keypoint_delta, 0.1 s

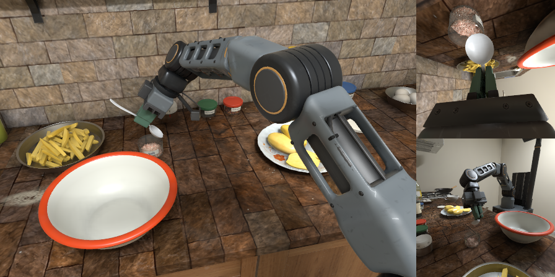R -171 397 671, -61 79 -4, 8 0 -100, 5. Camera 526, -1 57 82, 100 1 0

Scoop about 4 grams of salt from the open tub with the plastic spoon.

R485517522485486495484486505
